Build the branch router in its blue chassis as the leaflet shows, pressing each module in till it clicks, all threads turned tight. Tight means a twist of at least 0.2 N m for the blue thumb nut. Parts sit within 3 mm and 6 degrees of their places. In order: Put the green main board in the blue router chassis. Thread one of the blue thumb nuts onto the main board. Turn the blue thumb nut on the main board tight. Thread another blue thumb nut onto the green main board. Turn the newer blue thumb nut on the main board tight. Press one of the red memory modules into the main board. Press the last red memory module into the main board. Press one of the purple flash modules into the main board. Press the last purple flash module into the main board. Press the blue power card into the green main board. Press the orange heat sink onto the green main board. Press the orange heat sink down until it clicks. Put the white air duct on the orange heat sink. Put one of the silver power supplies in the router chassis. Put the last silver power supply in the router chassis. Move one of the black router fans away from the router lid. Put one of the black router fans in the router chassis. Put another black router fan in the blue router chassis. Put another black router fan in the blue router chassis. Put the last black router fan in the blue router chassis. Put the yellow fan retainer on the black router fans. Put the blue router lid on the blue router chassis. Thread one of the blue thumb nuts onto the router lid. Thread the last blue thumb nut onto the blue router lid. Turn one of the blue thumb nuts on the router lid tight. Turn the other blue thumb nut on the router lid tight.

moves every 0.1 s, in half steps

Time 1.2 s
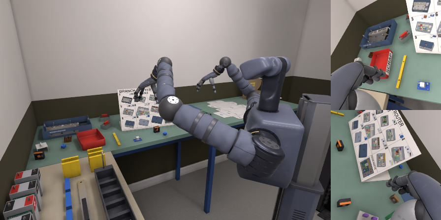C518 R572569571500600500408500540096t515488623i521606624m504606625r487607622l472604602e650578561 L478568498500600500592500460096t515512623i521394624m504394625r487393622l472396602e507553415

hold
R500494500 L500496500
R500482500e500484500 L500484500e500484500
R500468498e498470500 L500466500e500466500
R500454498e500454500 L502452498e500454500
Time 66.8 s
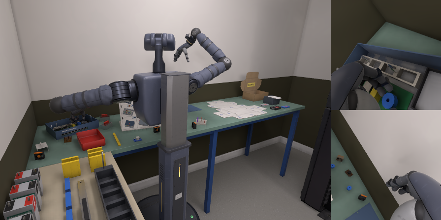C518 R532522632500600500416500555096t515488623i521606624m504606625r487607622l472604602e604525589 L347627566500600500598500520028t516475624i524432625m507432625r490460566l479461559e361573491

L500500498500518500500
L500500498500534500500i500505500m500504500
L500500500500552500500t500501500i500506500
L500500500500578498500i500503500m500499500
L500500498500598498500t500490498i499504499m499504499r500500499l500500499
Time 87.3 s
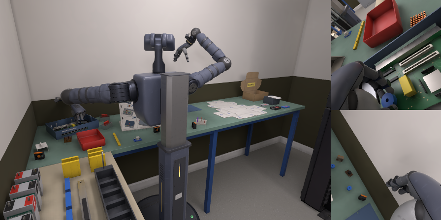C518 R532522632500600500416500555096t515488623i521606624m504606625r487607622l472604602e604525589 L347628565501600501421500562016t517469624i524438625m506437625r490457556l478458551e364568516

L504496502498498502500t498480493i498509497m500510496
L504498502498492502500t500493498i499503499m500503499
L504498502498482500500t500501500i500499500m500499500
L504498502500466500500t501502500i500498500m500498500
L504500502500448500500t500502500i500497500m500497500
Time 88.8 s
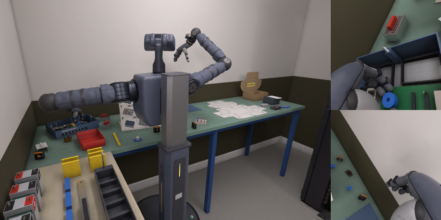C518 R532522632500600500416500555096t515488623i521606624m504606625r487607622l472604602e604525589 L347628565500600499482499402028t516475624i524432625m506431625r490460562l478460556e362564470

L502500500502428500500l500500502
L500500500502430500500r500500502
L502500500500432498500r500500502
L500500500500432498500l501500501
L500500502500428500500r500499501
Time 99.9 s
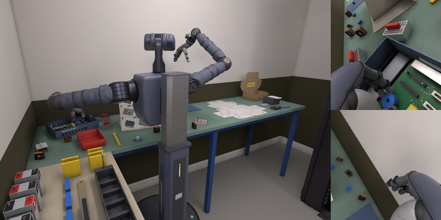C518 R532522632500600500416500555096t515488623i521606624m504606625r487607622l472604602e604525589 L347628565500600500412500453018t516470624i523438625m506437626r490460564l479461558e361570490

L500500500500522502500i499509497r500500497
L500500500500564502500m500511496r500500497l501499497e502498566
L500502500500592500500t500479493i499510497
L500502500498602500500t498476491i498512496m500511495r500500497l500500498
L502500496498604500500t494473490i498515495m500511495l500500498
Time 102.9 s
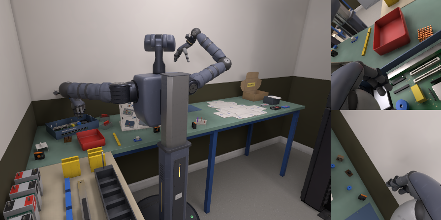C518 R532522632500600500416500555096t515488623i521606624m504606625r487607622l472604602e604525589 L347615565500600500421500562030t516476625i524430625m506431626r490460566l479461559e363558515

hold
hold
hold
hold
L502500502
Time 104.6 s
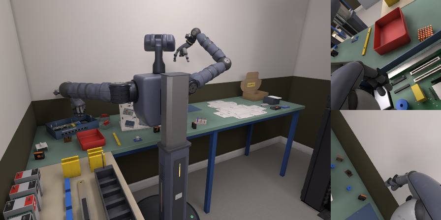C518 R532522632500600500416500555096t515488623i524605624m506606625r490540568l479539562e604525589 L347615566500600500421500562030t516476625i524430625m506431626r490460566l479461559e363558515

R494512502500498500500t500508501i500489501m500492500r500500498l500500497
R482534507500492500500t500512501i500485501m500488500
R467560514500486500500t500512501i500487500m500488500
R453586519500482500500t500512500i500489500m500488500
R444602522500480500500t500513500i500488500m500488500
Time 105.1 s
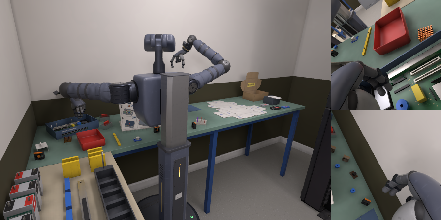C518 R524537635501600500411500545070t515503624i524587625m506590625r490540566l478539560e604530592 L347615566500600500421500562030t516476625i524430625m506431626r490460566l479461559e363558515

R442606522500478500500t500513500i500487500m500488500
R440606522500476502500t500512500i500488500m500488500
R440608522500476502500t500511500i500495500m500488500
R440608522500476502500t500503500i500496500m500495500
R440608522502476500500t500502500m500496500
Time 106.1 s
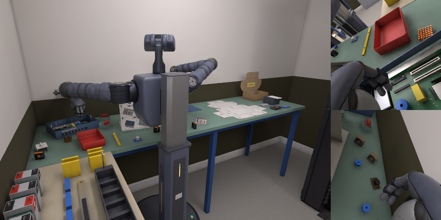C518 R492595647501600500400501503032t515523624i524570625m506571625r490540566l479539559e586528611 L347615566500600500421500562030t516476625i524430625m506431626r490460566l479461559e363558515

R444606522502478502500
R449602521502480502500
R459594517502484502500
R471578512502490500500
R484558507500494500500
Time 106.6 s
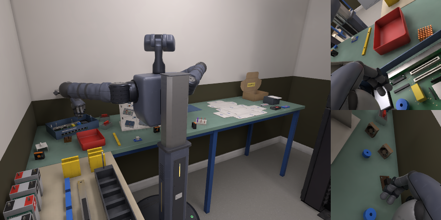C518 R481619651501600500401501489036t515522624i523573625m506572625r490540566l479539559e569536624 L347615566500600500421500562030t516476625i524430625m506431626r490460566l479461559e363558515

R494534502
R498514500
R500502500
hold
hold
hold
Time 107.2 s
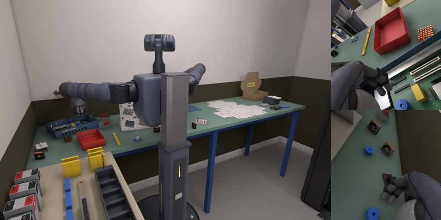C518 R481622651500600500401500488036t515522624i523573625m506572625r490540566l479539559e567538625 L347615566500600500421500562030t516476625i524430625m506431626r490460566l479461559e363558515

R498522502500500502500e488494505
R498544502e469492512
R498548502e465492512
R500540502502500500500e469492508
R500522500e480494505
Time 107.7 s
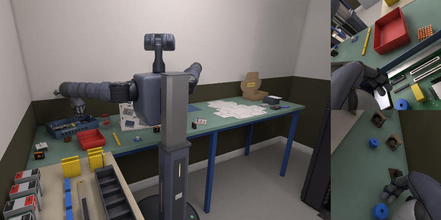C518 R480632652500600500401500488036t515522624i523573625m506572625r490540566l479539559e561537627 L347615566500600500421500562030t516476625i524430625m506431626r490460566l479461559e363557515

R500506500
hold
hold
Rt500503500i500497500m500497500
Rt500504500m500496500
Ri500497500m500496500
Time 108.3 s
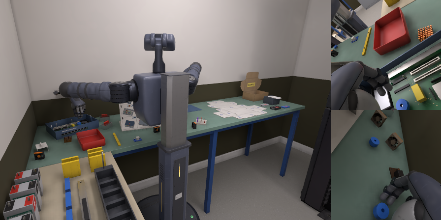C518 R480632652499600500401499488032t515524624i523571625m506570625r490540566l479539559e560536628 L347615566500600500421500562030t516476625i524430625m506431626r490460566l479461559e363557515

Rt500503500i500497500m500496500
Rt500503500i500497500m500496500
Ri500497500m500496500
Rt500503500i500497500m500496500
Rt500503500i500497500m500496500
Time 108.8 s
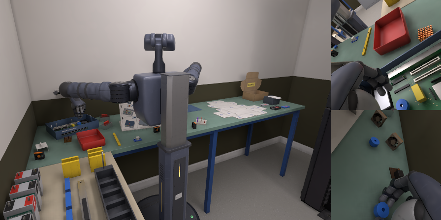C518 R480632652499600500401499488023t515528624i523567625m506564625r490540566l479539559e560536628 L347615566500600500421500562030t516476625i524430625m506431626r490460566l479461559e363557515

Rt500503500i500497500m500496500
Rt500498500i500497500m500501500
Rt500501500i500501500m501500500
Rt500506499i500499500m500497499r500500499
Rt501513497i500497499m500494498r500500497l500500498
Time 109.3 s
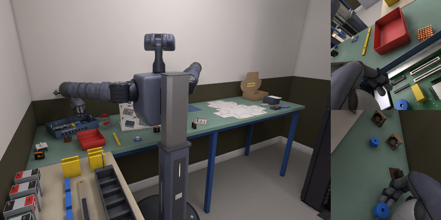C518 R480632652499600500401499488021t515528624i523565625m506563625r490540566l479539559e560536628 L347615566500600500421500562030t516476625i524430625m506431626r490460566l479461559e363557515

Rt501510497
R500498500t500510498i499495499r500500497l501500497
R500480500t500509498m500494498r500500497
R500458500r500500497l501501497
R500430498t500510497r500500497e521466483
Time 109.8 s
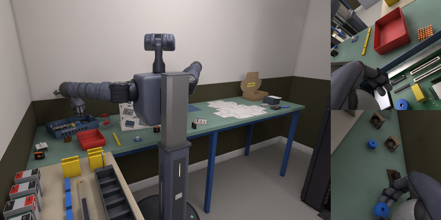C518 R480628652499600501401499488019t516530624i523565625m506562625r490540562l479539556e561534627 L347615566500600500421500562030t516476625i524430625m506431626r490460566l479461559e363557515

R500412498r500500497l500500498e523462479
R500412500i500495498r500501497l500500498e517458479
R500424498t500511497l500500498
R500444500r500501498l500501498
R500464500t501511497i499495499r500501498
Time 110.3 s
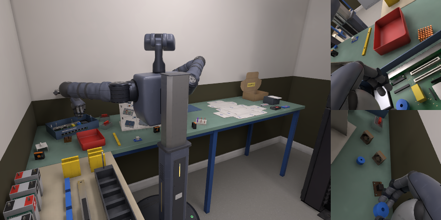C518 R480607651499600501401499488018t515530624i524564625m507562625r490541558l479540552e566524622 L347615565500600500421500562030t516476625i524430625m506431626r490460566l479461559e363557515

R500482500m499494498l500501499
Rr499501499l500501499
hold
R500500500
Rr500502499l500501500
R502498502
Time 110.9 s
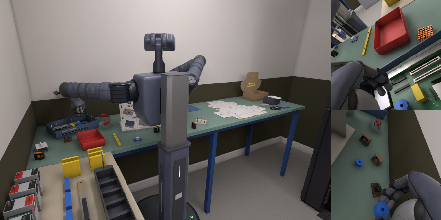C518 R480605651499600500401499488018t515530624i523564625m506562625r490542556l478541551e566523621 L347615566500600500421500562030t516476625i524430625m506431626r490460566l479461559e363557515

R506496502500502500500
R514494505500504500500
R520490507500506500500
R525486510500508500500
R529484510500508500500
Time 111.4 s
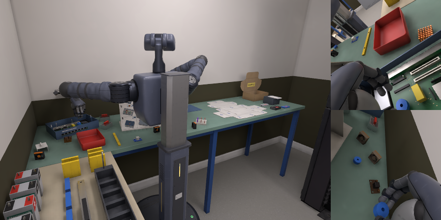C518 R484603653499600501400499492018t515530624i523564625m506562625r490543556l478542551e569523619 L347615566500600500421500562030t516476625i524430625m506431626r490460566l479461559e363557515

R535482512500510500500
R539480513500512498500
R543478513500514498500
R545478511500514500500
R547478511500516500500
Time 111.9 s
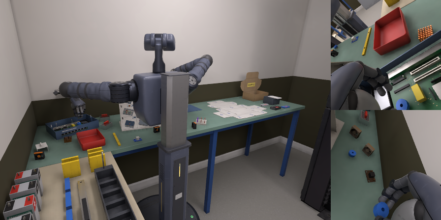C518 R495598657500600501400500504018t515530624i523564625m506562625r490543556l478542551e579522614 L347615566500600500421500562030t516476625i524430625m506431626r490460566l479461559e363557515

R548478509500516500500
R548478507500518500500
R550480507500518500500
R550480505500518498500e540512471
R548484503498518498500e538514470
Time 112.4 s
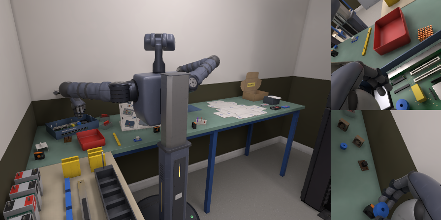C518 R508592659499600501402499520018t515530624i523564625m506562625r490543556l478542551e590523606 L347615565500600500421500562030t516476625i524430625m506431626r490460566l479461559e363557515

R546486501498518500500t500512497i499494498m500494497
R544486501500518500500
R542488499500516498500e532512470
R540490497500516498500e530516472
R536492496500518498500e530518472
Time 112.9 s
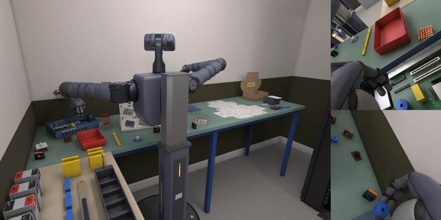C518 R520589659500600500407500536018t515529624i523564625m506561625r490543556l478542551e599527598 L347615565500600500421500562030t516476625i524430625m506431626r490460566l479461559e363557515

R534494496500518500500
R534496494500516500500e522508471
R535498492500516498500e522508471 L500500500
R533498490500518498500e520508471
R533500490500522500500e520508469
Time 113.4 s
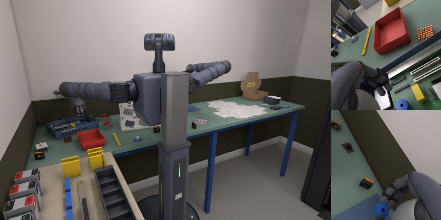C518 R529588658500600501414500551018t515529624i523564625m506561625r490543556l478542551e606530590 L347615566500600500421500562030t516476625i524430625m506431626r490460566l479461559e363557515

R533504486500524500500e520506465
R531510482500532500500e515486461
R523518479498540498500e502462464
R505518480498538498500e503484480
R485514485500530500500e510534503
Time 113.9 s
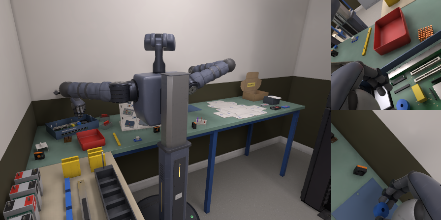C518 R536591653501600500433500574018t515529624i523564625m506561625r490543556l478542551e609527582 L347615565500600500421500562030t516476625i524430625m506431626r490460566l479461559e363557516

R474510494500524500500t501513496e515572521
R472504500500520500500t501514496e508582533
R470498502500518500500e498574538
R466494500500518500500e489564541
R464490500500516500500e485560545
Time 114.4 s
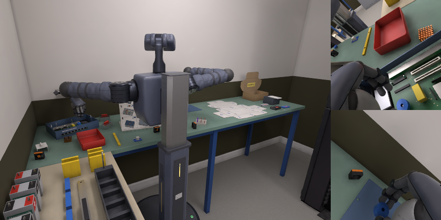C518 R528592652500600500449500586018t515530624i523564625m506562625r490543556l478542551e610546589 L347615566500600500421500562030t516476625i524430625m506431626r490460566l479461559e363557516

R464486504500516500500e477548547
R465482508500514500500
R467480508500514500500
R468476506500516500500e467518546 Le498500500
R468472506500516498500
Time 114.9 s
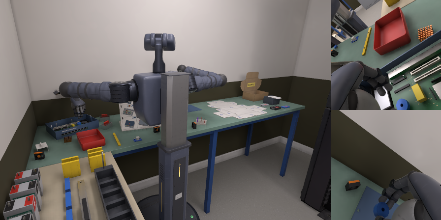C518 R519587654500600500461500592018t515530624i523564625m506562625r490543556l478542551e602555602 L347615566500600500421500562030t516476625i524430625m506431626r490460566l479461559e363557515

R469470508500514498500
R473470508500514500500
R475466508500516500500
R478466507500516500500e474458526 Le498500500
R480464507500514500500e481444519 Le498500500
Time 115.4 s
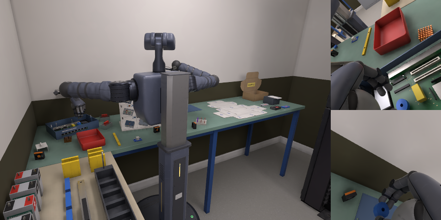C518 R511579656500600500474500597018t515530624i523564625m506562625r490543556l478542551e592557612 L347615566500600500421500562030t516476625i524430625m506431626r490460566l479461559e363557515

R484458507500516500500e481448517
R484456507500516500500e475464520
R486462507500514500500e475472518
R490468505500512500500e479480515
R492468503500510500500e481476511
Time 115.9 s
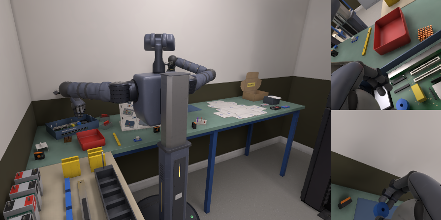C518 R507569657500600500487500599018t515530624i523564625m506562625r490543556l478542551e586547617 L347615566500600500421500562030t516476625i524430625m506431626r490460566l479461559e363557515

R492472503500510500500e485478509
R492474501500510500500e483480509
R496480502500508500500e488482505
R496484502502506500500
R498486502
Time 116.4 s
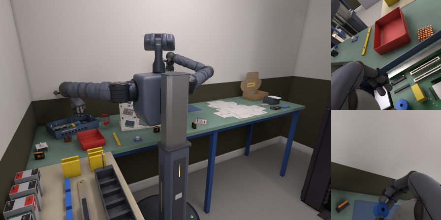C518 R506563658500600500495500600018t515530624i523564625m506562625r490543556l478542551e582542619 L347615566500600500421500562030t516476625i524430625m506431626r490460566l479461559e363557516

R500490500500502500500
hold
hold
hold
R500486500 L514486495502484500500
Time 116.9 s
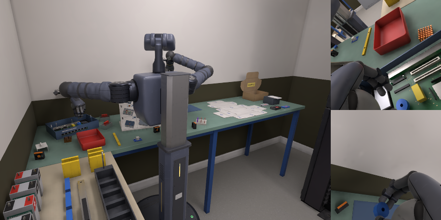C518 R506562658500600500496500600018t515530624i523564625m506562625r490543556l478542551e581542619 L348615566500600500421500561030t516476625i524430625m506431626r490460566l479461559e363557516

R500472500 L533468488502466500500
R500468498 L549448479500450500500
R500472496 L564436474500436500500
R500484498 L572428473500428498500
L576426473500424498500
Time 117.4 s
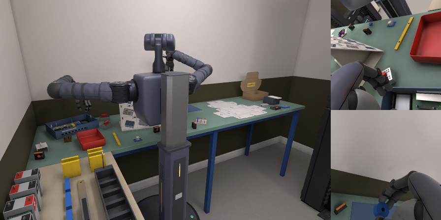C518 R506555658500600500496500600018t515530624i523564625m506562625r490543556l478542551e580540620 L363600560499600500401499511030t516476625i524430625m506431626r490460566l479461559e359554495

L576426473500424498500
L574428473500426498500
L568434474502432498500
L560442478502440498500
L543456485500454498500
